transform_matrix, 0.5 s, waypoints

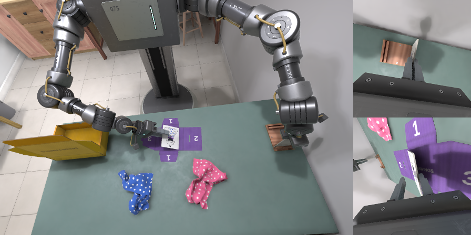R 508 63 60, 2 77 -64, -4 -64 -77, 36. L 591 614 113, -2 37 -93, 100 3 -1, 3. Camera 819 200 813, -47 -9 -88, 3 99 -11
right matrix: 0.999 -0.043 0.015 0.508 -0.039 -0.641 0.767 0.063 -0.023 -0.767 -0.642 0.060; gripper: 0.036
left matrix: -0.026 0.999 -0.023 0.591 0.927 0.033 0.373 0.614 0.373 -0.011 -0.928 0.113; gripper: 0.003

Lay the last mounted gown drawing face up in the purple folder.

right matrix: 0.999 -0.041 0.017 0.507 -0.040 -0.640 0.767 0.057 -0.021 -0.767 -0.641 0.052
left matrix: -0.027 0.999 -0.022 0.591 0.927 0.033 0.373 0.614 0.373 -0.011 -0.928 0.124; gripper: 0.005
